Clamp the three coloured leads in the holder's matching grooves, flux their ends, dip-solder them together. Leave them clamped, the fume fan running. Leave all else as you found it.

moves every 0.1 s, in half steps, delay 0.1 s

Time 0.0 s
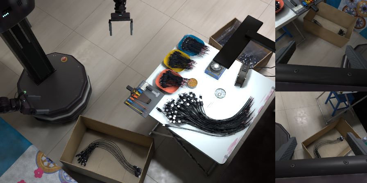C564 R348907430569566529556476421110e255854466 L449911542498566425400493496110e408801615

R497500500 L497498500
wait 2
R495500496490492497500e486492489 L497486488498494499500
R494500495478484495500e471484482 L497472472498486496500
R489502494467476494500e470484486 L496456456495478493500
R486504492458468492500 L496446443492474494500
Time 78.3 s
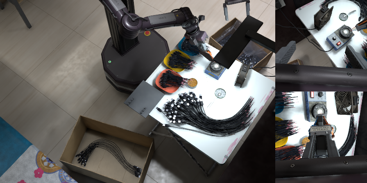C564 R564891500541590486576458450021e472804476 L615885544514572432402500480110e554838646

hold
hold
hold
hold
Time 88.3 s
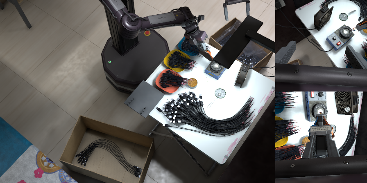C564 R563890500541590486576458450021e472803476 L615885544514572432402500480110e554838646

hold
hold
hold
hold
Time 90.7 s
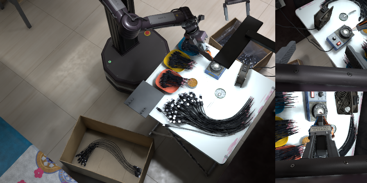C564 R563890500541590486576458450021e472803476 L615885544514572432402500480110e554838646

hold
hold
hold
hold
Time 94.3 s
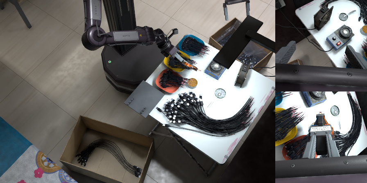C564 R529899487560578484540453422021e426808465 L615885544514572432402500480110e554838646

R419524477513524477500
R423524477513526477500
R425524479513526477500
R428524481513524477500
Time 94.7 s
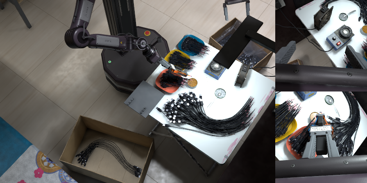C564 R512905482569569480517457411021e409810468 L615885544514572432402500480110e554838646

R428524481513524477500
R430522482512524479500
R433522485512524479500
R436524485513526477500
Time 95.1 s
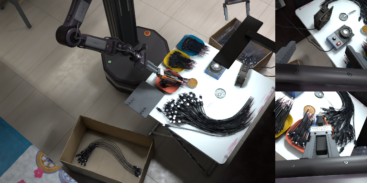C564 R497910478576560473494466406021e400812473 L615885544514572432402500480110e554838646

R436524485513526477500
R439522487512524479500
R442522487512524479500
R443522488513526477500
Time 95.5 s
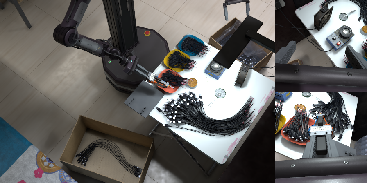C564 R482917474579549462468480407021e396818478 L615885544514572432402500480110e554838646

R445520489513524477500
R447522489512524479500
R450532489509524479500
R455544490505522478500
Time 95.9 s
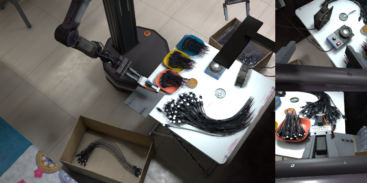C564 R472922471578541453452494413021e396826484 L614885544514572432402500480110e554838646

R464550494499516479500
R472552496496512482500
R480554497494508485500e524574583
R484554498492506488500e527572598
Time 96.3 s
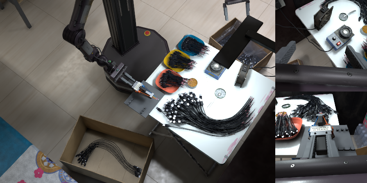C564 R466933470579528446444500417021e401842498 L615885544514572432402500480110e554838646

R484542500493506492500e529556582
R490524500495504496500e525536556
R495516496497502498500e525526543
R497516498497502498500e532526546
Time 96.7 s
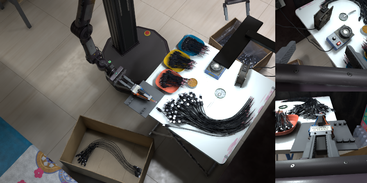C564 R464940470579523443441500419021e406852513 L615885544514572432402500480110e554838646

R506510489494502495500e549532557
R503510490494502495500e572534570
R484532510502504501500
R479538519e505506532
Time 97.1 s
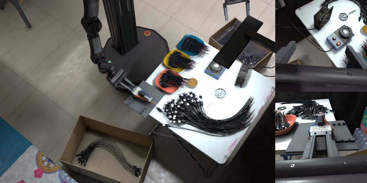C564 R463945470578521441440500420021e418858526 L615885544514572432402500480110e554838646

R493516499497502498500e485498509
R500504487495500496500
R499506494500500497511
hold
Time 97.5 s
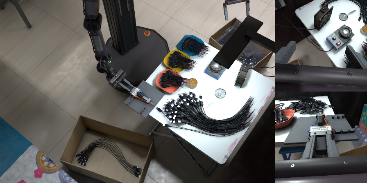C564 R462948470578519441439500420021e418858528 L615885544514572432402500480110e554838646

hold
hold
hold
R498500499
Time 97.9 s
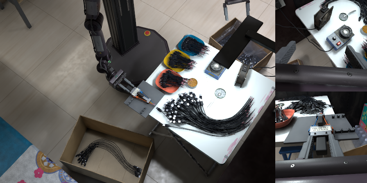C564 R462948470578519440439500421032e418858528 L615885544514572432402500480110e554838646

hold
hold
hold
hold
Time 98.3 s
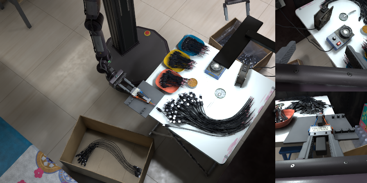C564 R463948470578519440439500421032e419858528 L615885544514572432402500480110e554838646

hold
R499500502
hold
hold
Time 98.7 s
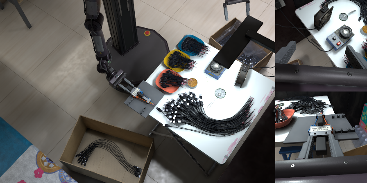C564 R463948470578519440439500421032e419858528 L615885544514572432402500480110e554838646

hold
hold
hold
hold
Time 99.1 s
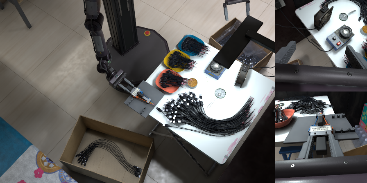C564 R463948470578519440439500421032e419858528 L615885544514572432402500480110e554838646

hold
hold
hold
R493486502499500502540
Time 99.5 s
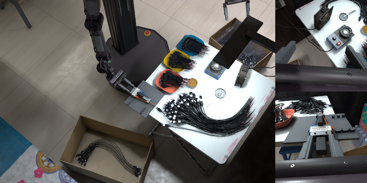C564 R463948470578519440439500421032e419858528 L615885544514572432402500480110e554838646

R489470504499500502540
R487460507502500501540
R484460513505500504540e392454450
R482462516506500505540
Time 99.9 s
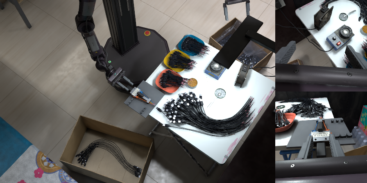C564 R460941471577522440439499421049e401852521 L615885544514572432402500480110e554838646

R493458509508500509540
R500456503513500516540
R503454500517498521538
R504452501520498523500
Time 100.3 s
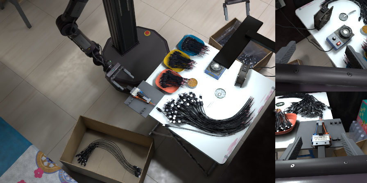C564 R459932472574536443439499421099e385836507 L615885544514572432402500480110e554838646

R504454501518500522500
R504458501516500518500
R503464502514500514500
R502474501510498510500
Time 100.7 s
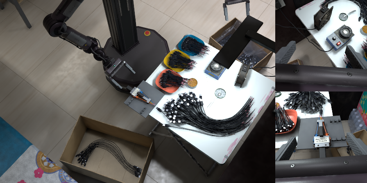C564 R459922472566555449439500421110e378821496 L615885544514572432402500480110e554838646

R502486501505498507500
R500494500
hold
R499498502
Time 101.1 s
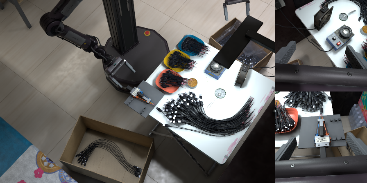C564 R460921472565557450440500420110e377818494 L614885544514572432402500480110e554838646

hold
hold
hold
hold
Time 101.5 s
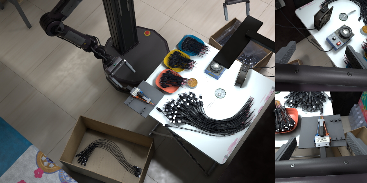C564 R460921472565557450440500420110e377818494 L614885544514572432402500480110e554838646

hold
hold
hold
hold
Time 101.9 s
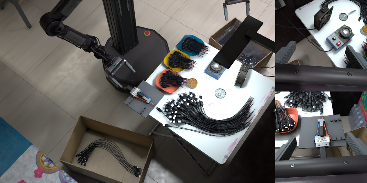C564 R460921472565557450440500420110e377818494 L614885544514572432402500480110e554838646

hold
hold
hold
hold
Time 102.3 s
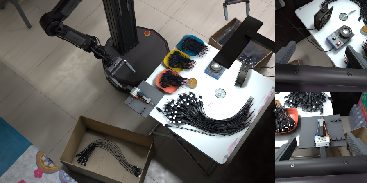C564 R460921472565557450440500420110e377818494 L615885544514572432402500480110e554838646

hold
hold
hold
hold
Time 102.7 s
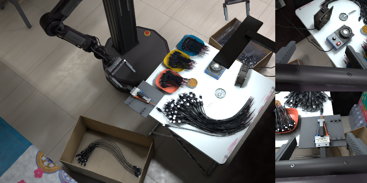C564 R460921472565557450440500420110e377818494 L615885544514572432402500480110e554838646

hold
hold
hold
hold
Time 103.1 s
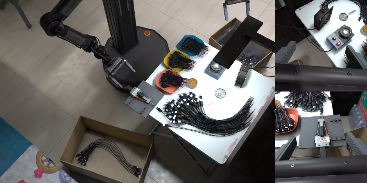C564 R460921472565557450440500420110e377818494 L615885544514572432402500480110e554838646

hold
hold
hold
hold
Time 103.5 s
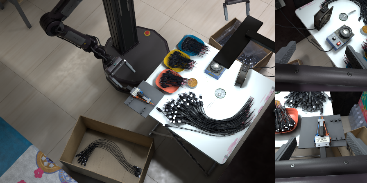C564 R460921472565557450440500420110e377818494 L615885544514572432402500480110e554838646

hold
hold
hold
hold
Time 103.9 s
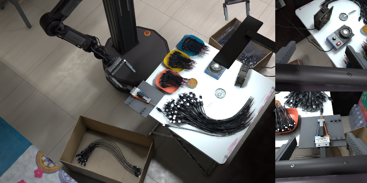C564 R460921472565557450440500420110e377818494 L615885544514572432402500480110e554838646

hold
hold
hold
hold
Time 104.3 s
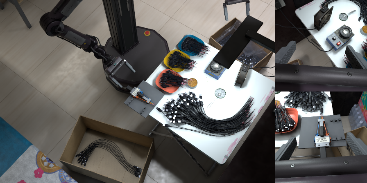C564 R460921472565557450440500420110e377818494 L615885544514572432402500480110e554838646

hold
hold
hold
hold
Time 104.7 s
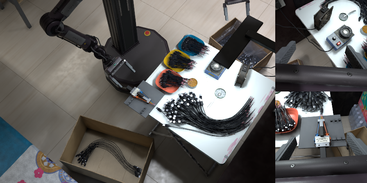C564 R460921472565557450440500420110e377818494 L615885544514572432402500480110e554838646

hold
hold
hold
hold
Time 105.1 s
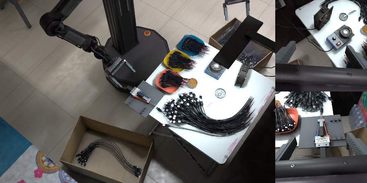C564 R460921472565557450440500420110e377818494 L615885544514572432402500480110e554838646

hold
hold
hold
hold
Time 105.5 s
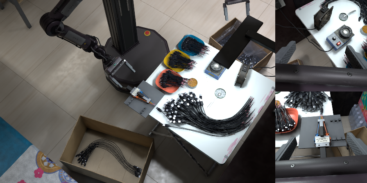C564 R460921472565557450440500420110e377818494 L615885544514572432402500480110e554838646

hold
hold
hold
hold
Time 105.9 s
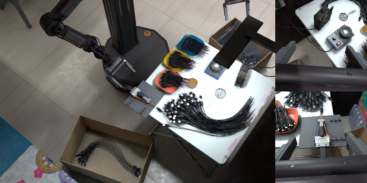C564 R460921472565557450440500420110e377818494 L615885544514572432402500480110e554838646

hold
hold
hold
hold
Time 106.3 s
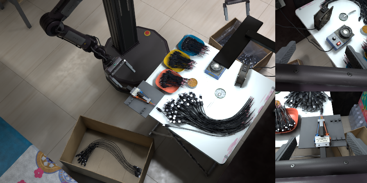C564 R460921472565557450440500420110e377818494 L615885544514572432402500480110e554838646

hold
hold
hold
hold
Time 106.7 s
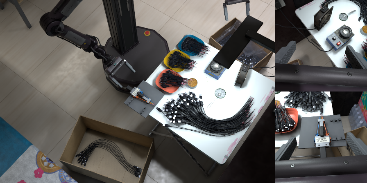C564 R460921472565557450440500420110e377818494 L614885544514572432402500480110e554838646

hold
hold
hold
hold
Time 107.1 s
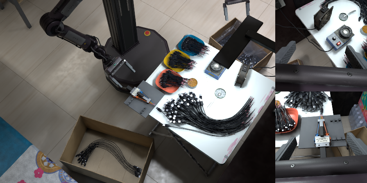C564 R460921472565557450440500420110e377818494 L615885544514572432402500480110e554838646

done
